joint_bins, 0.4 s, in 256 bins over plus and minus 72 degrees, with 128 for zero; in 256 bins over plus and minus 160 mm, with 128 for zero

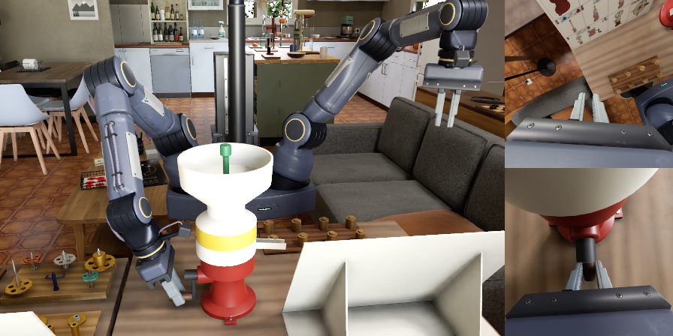R joints 9 47 0 90 4 42 -100, 515 -182 26, 0 39 -92, 100 -3 -1, 23. L joints 42 18 45 62 -34 103 -38, 442 419 382, 0 0 -100, -50 -86 0, 14. Torso joints 468. Base. Camera 1280 -121 614, -93 12 -36, 13 99 0

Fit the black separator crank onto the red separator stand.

128 128 128 128 128 128 128 82 128 128 128 128 128 128 128 32 128 128 128 128
